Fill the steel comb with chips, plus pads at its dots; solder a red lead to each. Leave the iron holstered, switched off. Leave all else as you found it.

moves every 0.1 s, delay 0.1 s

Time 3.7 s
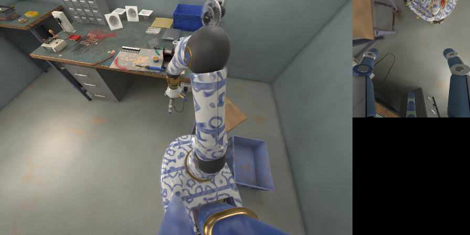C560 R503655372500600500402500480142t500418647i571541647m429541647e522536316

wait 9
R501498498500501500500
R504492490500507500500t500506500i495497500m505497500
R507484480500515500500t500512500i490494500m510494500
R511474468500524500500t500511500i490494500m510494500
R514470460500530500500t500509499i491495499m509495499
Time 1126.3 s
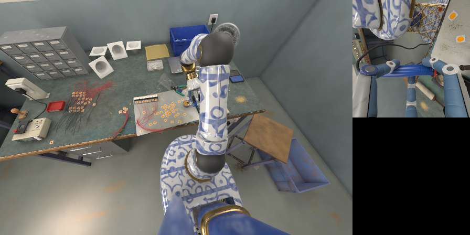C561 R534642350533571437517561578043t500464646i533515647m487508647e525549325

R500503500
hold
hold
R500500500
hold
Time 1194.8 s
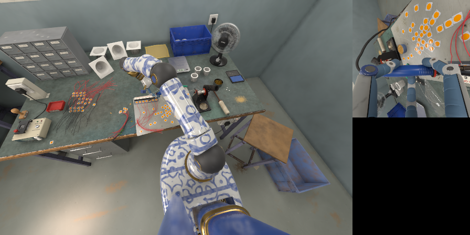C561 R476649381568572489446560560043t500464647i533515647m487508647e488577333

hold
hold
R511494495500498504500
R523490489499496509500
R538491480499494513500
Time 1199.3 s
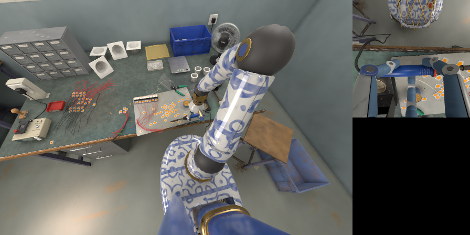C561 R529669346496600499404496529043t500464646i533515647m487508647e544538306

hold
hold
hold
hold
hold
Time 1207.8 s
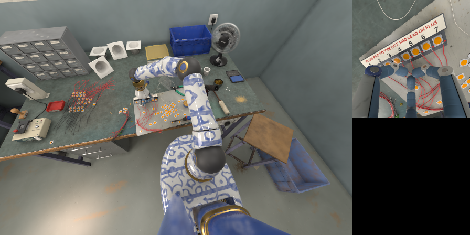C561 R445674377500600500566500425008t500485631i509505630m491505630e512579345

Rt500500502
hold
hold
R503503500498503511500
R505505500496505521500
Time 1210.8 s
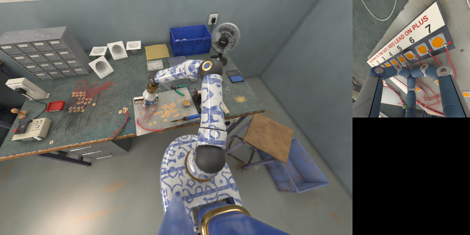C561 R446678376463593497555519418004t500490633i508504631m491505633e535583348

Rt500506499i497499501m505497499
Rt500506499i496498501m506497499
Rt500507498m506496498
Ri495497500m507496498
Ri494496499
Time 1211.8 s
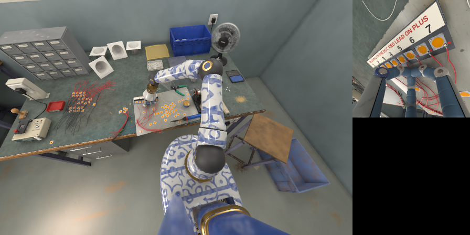C561 R446678376463593497555519418000t500494636i506504635m494504636e535583348

hold
hold
hold
R499502500t500505495i496497495m506496493
Rt500498496i502501497m499500495
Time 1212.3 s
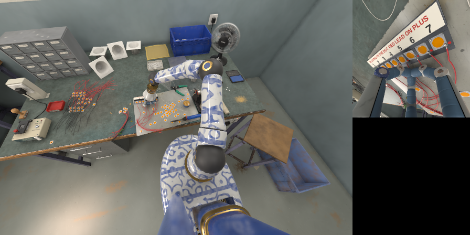C561 R446678376463593497555519418000t500494636i506504634m494504636e535583348

Rt500492498i506503499m494503497
Rt500492499i507504500m494503498
Ri508504502
Ri508505502
Ri508505503
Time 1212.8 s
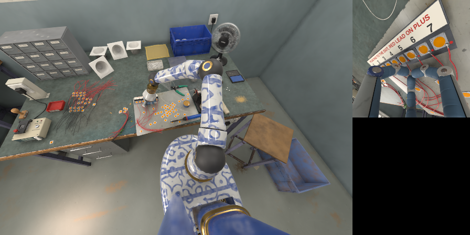C561 R446678376463593497554519418009t500486633i508505630m488507632e535583348

Ri508505504
Ri508505504
Ri508505505
hold
Ri508504505
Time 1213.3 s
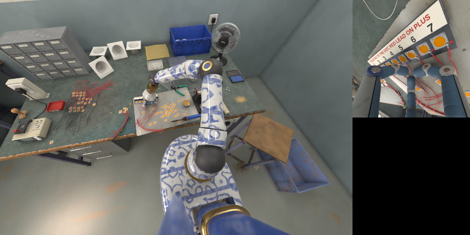C561 R446678376463593497554519418012t500485633i511507630m487507632e535583348

R500500500i508504505
R500497500500499499500i508504505
R499497500501497490500i507504505
R497497501502494480500
R494496501504493474500i500500501
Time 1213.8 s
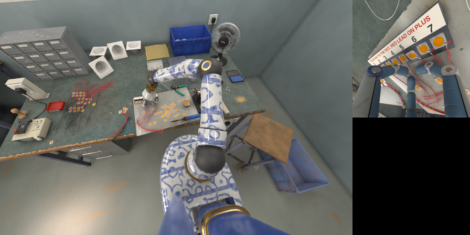C561 R446677376468595497557516419017t500485633i518510635m487507632e532582348

R494495501505493475500i495497497
R497496500503496484500i494497496
R499499500501498493500
hold
hold
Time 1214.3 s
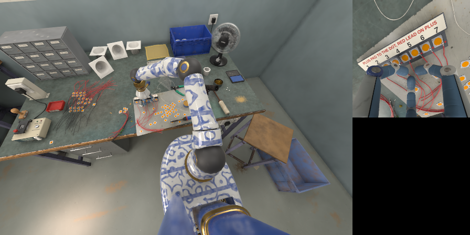C561 R446676377500600499566500425015t500485633i514508633m487507632e513580345

hold
hold
hold
R502502499499506508500
R504504498498511514500
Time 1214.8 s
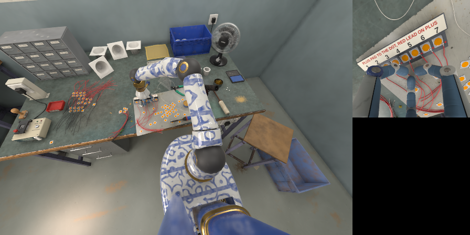C561 R445676377500600500567500426014t500485633i514508633m487507632e512580345

R505503498499509512500
R502501499499504505500
hold
hold
hold
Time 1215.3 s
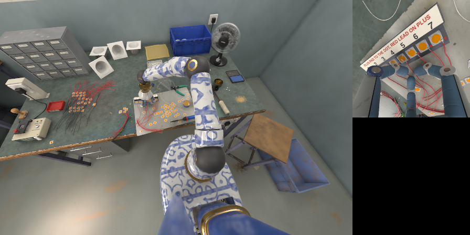C561 R446677376486599499558507419014t500485633i513508633m487507632e520579346

hold
hold
R500503500
R499505500
R499505500
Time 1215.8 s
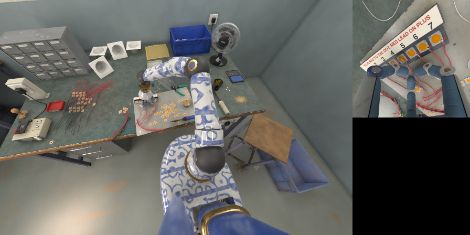C561 R446677376486599498558507419014t500485633i513508633m487507632e520579346

R500503500
hold
hold
R500500500
hold
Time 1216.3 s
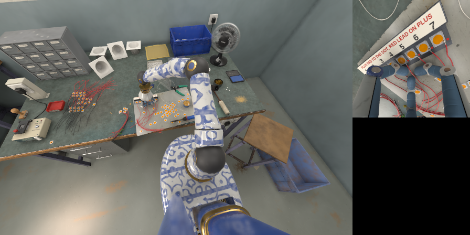C561 R446679376486599498558507419014t500485633i513508633m487507632e520580346

hold
Rt500505500i496497500m504498500
hold
Rt500505500i495497500m504498500
Rt500505500i495497500m504497500
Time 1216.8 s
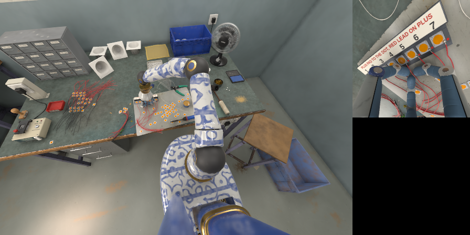C561 R446679376486599498558507419008t500489633i511506633m490506633e520580346

Rt500505500i495498500m504497500
Rt500505500i495497500m504497500
Rt500506499i495497499m505497499
Rt500507498i494496498m505497499
Rt500506498i496497498m506497499
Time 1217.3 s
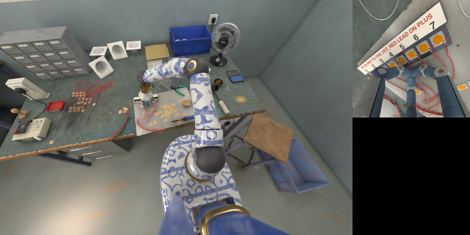C561 R446679376486599498558507419000t500494634i506504635m494504634e520580346

Rt500504497i495497496m504497497
Rt500507495i492495493m507495494
R500500500i491495493
R500498500
R500497500t500507495
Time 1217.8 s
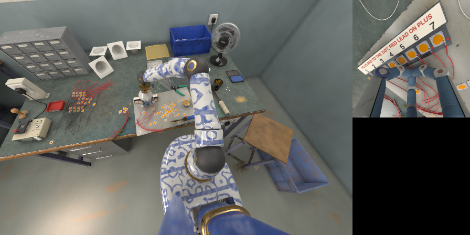C561 R446679376486599498558507419000t500495635i506504635m495504635e520580346

hold
Rt500506496i493495495m506495496
Rm505496496
hold
hold
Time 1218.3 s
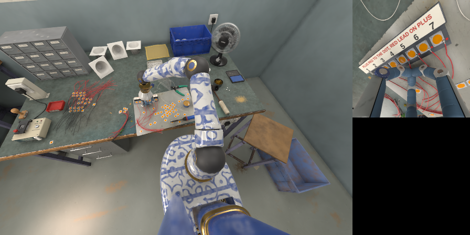C561 R446678376486599498558507419000t500495635i506504636m495504635e520580346

hold
hold
R500494499496500499500
R500489499491500498500
R500487499486500497500
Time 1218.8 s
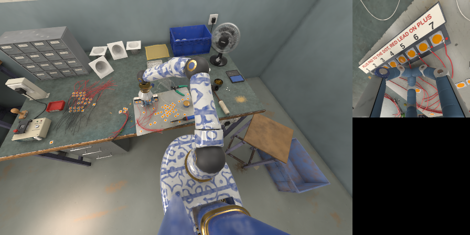C561 R446678376487599497558505418000t500495635i506504636m495504635e520580346

R500488500483500497500
R500490500479500496500
R500493500478500496500
R500496499485500498500i493495494m506495495
R500498499494500499500
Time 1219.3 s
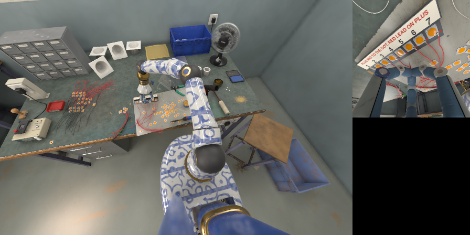C561 R446672375492594466557476421000t500495635i506504636m495504635e513592349

hold
Ri493496495m505496496
hold
hold
hold
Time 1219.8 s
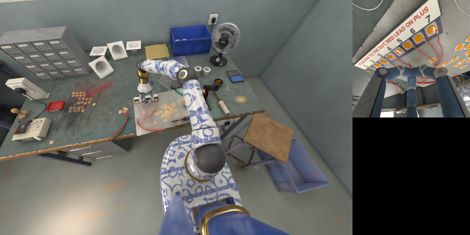C561 R446671375493592461557472423000t500495635i506504636m495504635e512594349

R501506501504500501500
R501511502509500502500
R501512502514500503500
R500511501517500503500
R500509500515500502500
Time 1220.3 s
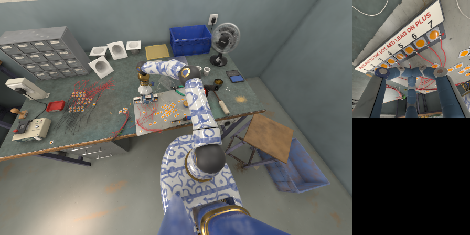C561 R446675376491595471557482420000t500495635i506504636m495504635e515591349

R500507499510500502500i493495494m506495495
R500505499505500501500
Ri493495495m505496496
R500501500
hold
